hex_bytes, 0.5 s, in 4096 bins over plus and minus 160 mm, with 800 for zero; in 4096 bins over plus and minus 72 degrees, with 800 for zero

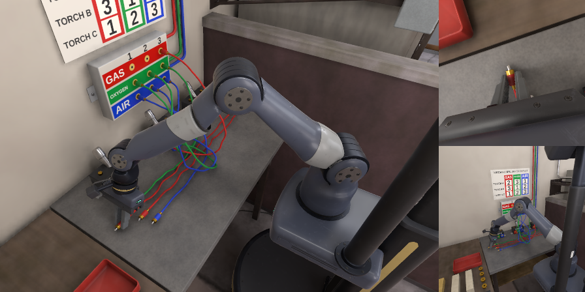R -264 726 438, -18 94 -30, -85 1 53, 15. Base. Camera 748, 2 69 73, 100 -3 0

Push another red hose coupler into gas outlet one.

7B196628571B80DA5FFFF800800800
